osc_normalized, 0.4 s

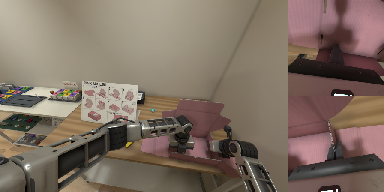R 499 -281 26, 53 7 -85, 14 -99 0, 2. L 411 -102 23, -11 -10 -99, 11 -99 9, 0. Base. Camera 124 21 573, 80 20 -57, 24 -97 0

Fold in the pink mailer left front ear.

[0.000, 0.000, 0.000, 0.000, 0.000, 0.000, 1.00, 0.031, 0.057, -0.002, -0.035, -0.031, 0.000, 1.00, 0.000, 0.000, 0.000]
